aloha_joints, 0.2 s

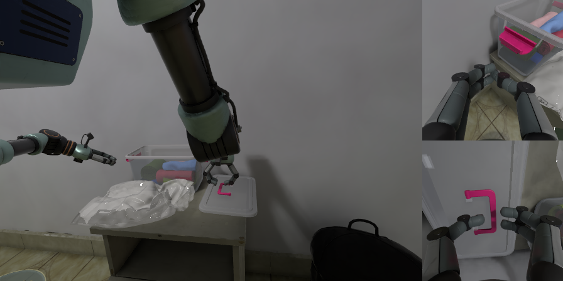R joints 22 14 67 18 -90 -85, 535 -332 37, 2 9 -100, 18 98 9, 24, tips 0 -21 130, 12 20 131, -12 20 130. L joints 24 6 62 61 -61 14, 653 129 116, 48 -69 -54, -82 -57 0, 0, tips 0 5 145, 12 -3 146, -12 -5 146. Torso joints 546. Base. Camera -198 -315 388, 97 1 -23, 0 -100 -6
[0.416, 0.109, 1.077, 1.063, -1.065, 0.249, 0.00, 0.000, 0.005, 0.145, 0.012, -0.003, 0.146, -0.012, -0.005, 0.146, 0.389, 0.248, 1.177, 0.318, -1.567, -1.482, 0.19, 0.000, -0.021, 0.130, 0.012, 0.020, 0.131, -0.012, 0.020, 0.130, 0.546, 0.000, 0.000, 0.000]

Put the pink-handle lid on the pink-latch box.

[0.416, 0.109, 1.077, 1.063, -1.065, 0.249, 0.00, 0.000, 0.003, 0.145, 0.012, -0.002, 0.146, -0.012, -0.004, 0.145, 0.394, 0.237, 1.133, 0.309, -1.528, -1.486, 0.19, 0.000, -0.022, 0.129, 0.012, 0.020, 0.131, -0.012, 0.020, 0.131, 0.546, 0.000, 0.000, 0.000]
